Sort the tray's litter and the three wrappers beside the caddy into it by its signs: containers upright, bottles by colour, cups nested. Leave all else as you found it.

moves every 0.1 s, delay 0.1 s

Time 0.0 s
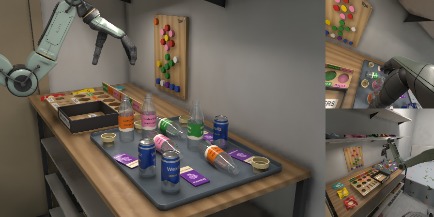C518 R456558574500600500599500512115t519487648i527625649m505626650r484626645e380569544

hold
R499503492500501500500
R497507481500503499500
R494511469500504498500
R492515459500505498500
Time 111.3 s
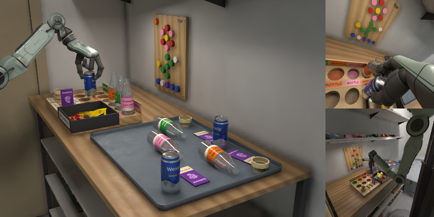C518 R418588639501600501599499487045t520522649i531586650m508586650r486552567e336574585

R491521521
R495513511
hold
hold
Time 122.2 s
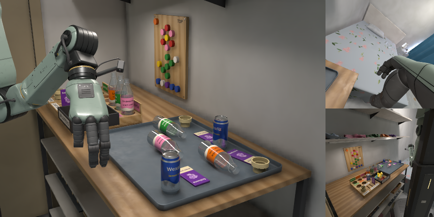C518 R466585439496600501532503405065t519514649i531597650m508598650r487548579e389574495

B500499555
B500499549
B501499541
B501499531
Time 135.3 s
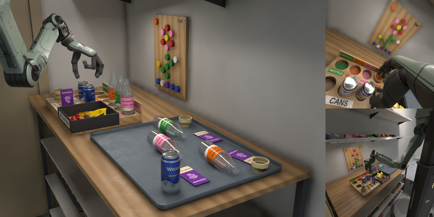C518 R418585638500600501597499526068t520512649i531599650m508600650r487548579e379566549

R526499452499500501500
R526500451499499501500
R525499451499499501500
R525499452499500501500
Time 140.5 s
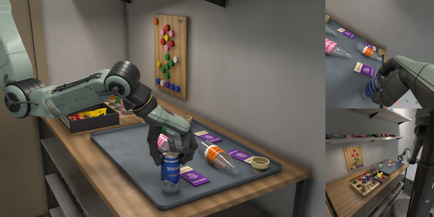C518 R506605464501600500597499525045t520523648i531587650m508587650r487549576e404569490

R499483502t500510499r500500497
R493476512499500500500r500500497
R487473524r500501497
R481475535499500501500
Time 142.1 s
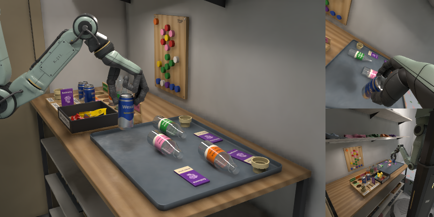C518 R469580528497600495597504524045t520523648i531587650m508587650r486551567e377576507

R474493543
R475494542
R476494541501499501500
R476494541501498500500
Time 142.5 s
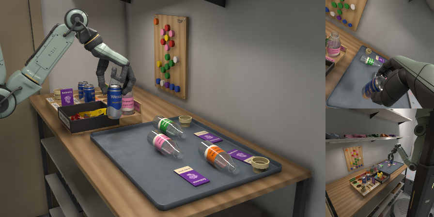C518 R457577547497600494597505525045t519523648i531587650m508587650r486551567e375576508

R475495540
R475495541502498500500
R474495542502498500500
R474495542502498499500
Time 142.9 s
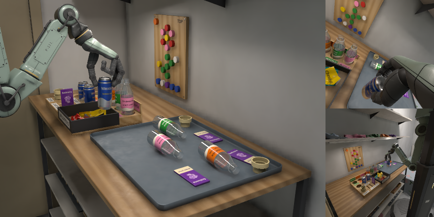C518 R444574568499600496596503528045t519523648i531587650m508587650r486551567e376576510

R473496543502498499500
R472496544502498499500
R471496544502498498500
R471497543502498498500
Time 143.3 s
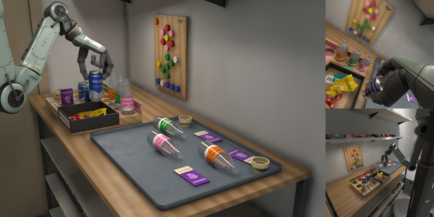C518 R433573585502600498595499530045t519523648i531587650m508587650r486551567e378575517

R471497543503498499500
R471497543503498499500
R471497543503498498500
R471497543
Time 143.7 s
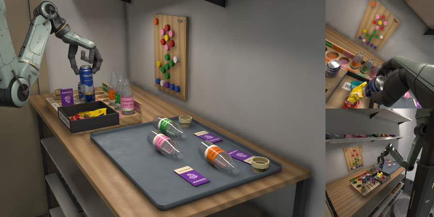C518 R419571607506600501594494532045t519523648i531587650m508587650r486551567e377574527

R470497543502499500500
R470498543502499500500
R471498543502499500500
R471499543502500501500
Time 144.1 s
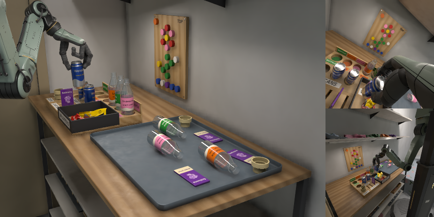C518 R405570626506600503594493533045t519523648i531587650m508587650r486551567e374570541

R471500543502500502500
R472502544501500503500
R475505544501501503500
R478508545501501503500
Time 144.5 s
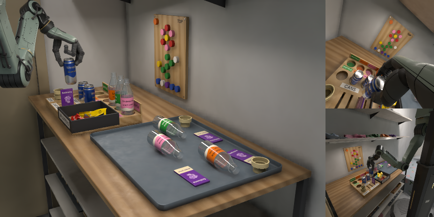C518 R394572643503600504595496532045t519523648i531587650m508587650r486551567e370563556

R481512546500501503500
R489516545500501503500
R499521543500502503500
R508525539500502502500
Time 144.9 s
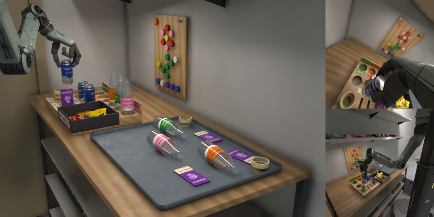C518 R389580666499600502596500529045t520523648i531587650m508587650r486551567e368554569

R515529533500502500500
R519530527499503500500
R517527519499502500500
R513522512500501499500
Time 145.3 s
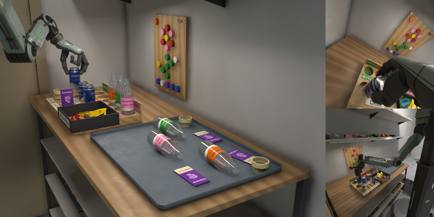C518 R395591676499600499597501526045t520523648i531587650m508587650r486551567e370546579

R508513505
R503504501t502510499
hold
hold
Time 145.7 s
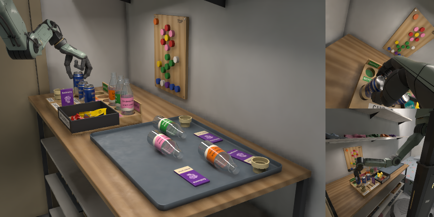C518 R397595677500600500597500526045t520522649i531586650m508586650r486551567e371545580

R501503501
R501507502499500499500
R500511501
R500514501
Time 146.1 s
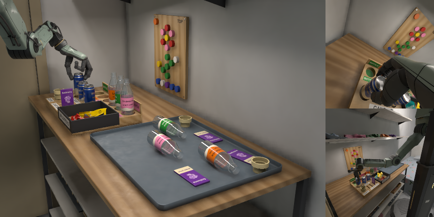C518 R397598678501600499597499526045t521522649i531586650m508586650r486551567e370544580

R500516500
R500514499
R500509499
hold
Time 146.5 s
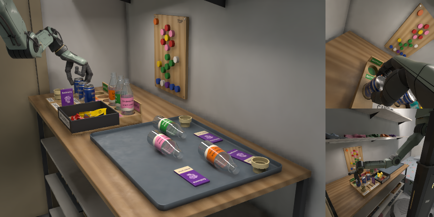C518 R397603678501600499597499526045t521522649i531586650m508586650r486551567e370544580

hold
hold
Rt500505499i500498499m500498499
R500499500t501500500i500499500m500499500
Rt500499500i500501500m500501500
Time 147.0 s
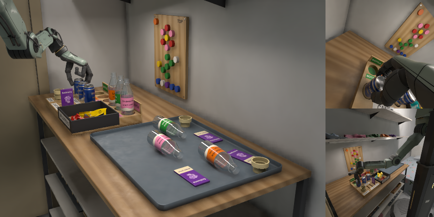C518 R397603678501600499597499526046t521521649i531587649m508587650r486551567e371544580

hold
Rt500499500i500501500m500501500
Ri500501500m500502500
Rt500495500i500505500m500506500r500500501
Rt499493500i500509500m500510500r500498506
Rt499494500r500497508
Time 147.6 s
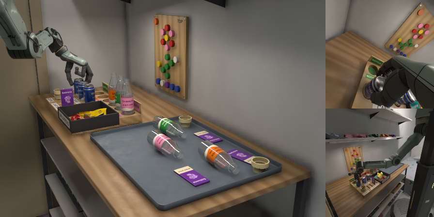C518 R397603678501600499597499526054t521518649i531591650m508591650r486551568e371544580

Rt499498500r500497508
Rr500499506
Rr500500504
Rr500500503
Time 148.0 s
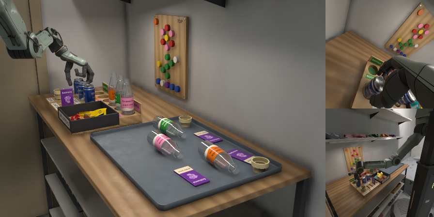C518 R397603678501600499597499526064t520514649i531597650m508598650r487548577e370544580

R500499500r500500502
hold
hold
hold
R500493500
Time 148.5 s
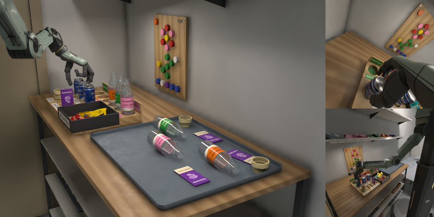C518 R397603678501600499597499526064t520514649i531597650m508598650r487548580e370544580

R500485500
R501477498
R504472495
R511471486
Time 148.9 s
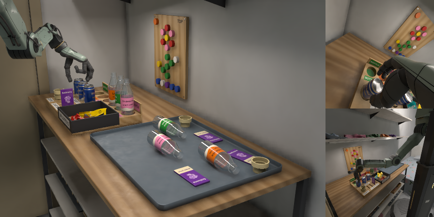C518 R398593677501600499597499526064t520514649i531597650m508598650r487548580e371545580

R519473477501499500500
R526478469
R530482463500498501500
R531485461500498501500
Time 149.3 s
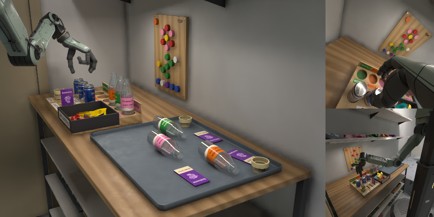C518 R406584667501600501596499527064t520514649i531597650m508598650r487548580e376554570

R532487460500499500500
R532489459500499500500
R532490459501498500500
R532490459501498500500
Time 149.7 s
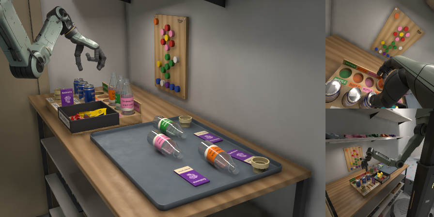C518 R422577647500600503595499530064t520514649i531597650m508598650r487548580e382562557

R532489459500498500500
R532489460500498500500
R532490460501498500500
R532490459501498500500
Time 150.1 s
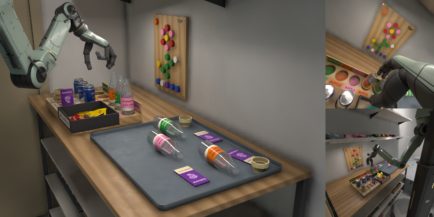C518 R436573629499600505594499534064t520514649i531597650m508598650r487548580e387567546

R532490459501499500500
R531490459501499499500
R531490460501498499500
R531490460501498500500
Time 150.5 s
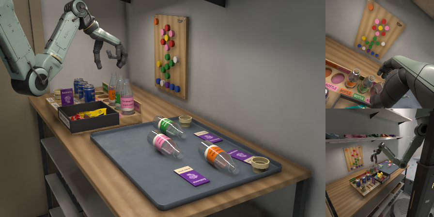C518 R449569613500600507593498536064t520514649i531597650m508598650r487548580e391570537

R532489460501499500500
R531490459501499499500
R531490459501498499500
R531489460501498499500
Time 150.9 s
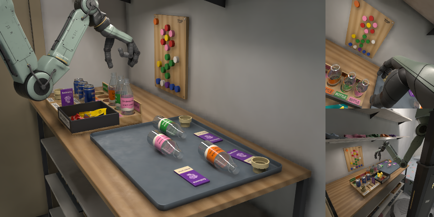C518 R463564595500600509592497538064t520514649i531597650m508598650r487548580e396570530

R530489461501499499500
R525492466501499499500
R518494474501499499500
R510496485
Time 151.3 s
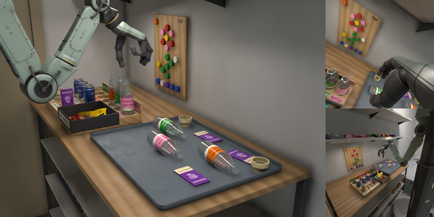C518 R475560579500599512591495541064t520514649i531597650m508598650r487548580e402570525

hold
hold
hold
hold
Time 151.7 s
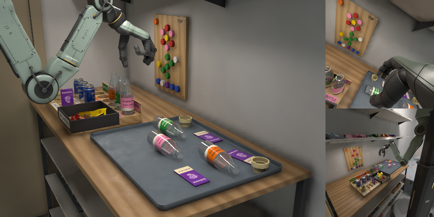C518 R477559576501599512591494541064t520514649i531597650m508598650r487548580e403570524

R500501500
R500504500e499504500
R500509500e499510500
R500515500e500516500
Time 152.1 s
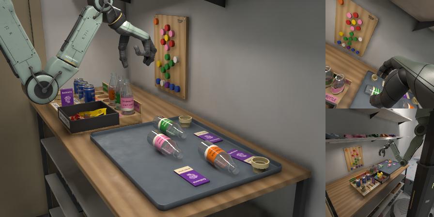C518 R477561576501599512591494541064t520514649i531597650m508598650r487548580e402572524

R500520500e499520499
R500524500e496522498
R500523500e497521498
R500520500e499520499
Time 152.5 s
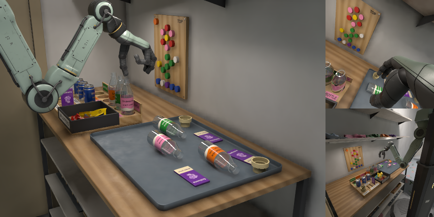C518 R476570576501599512591495541064t520514649i531597650m508598650r487548580e401581524

R500519500e499520500
R500520500e499520500
R500519500e500520500
R500519500e500520500
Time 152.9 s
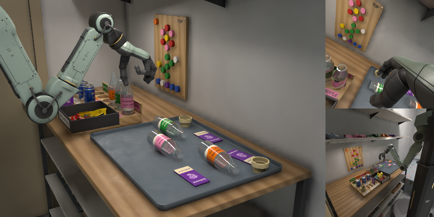C518 R476580576501599512591494541064t520514649i531597650m508598650r487548580e401589523

R500518500e501519501
R500518500e500520500
R500519500e500520500
R500520500e500520500
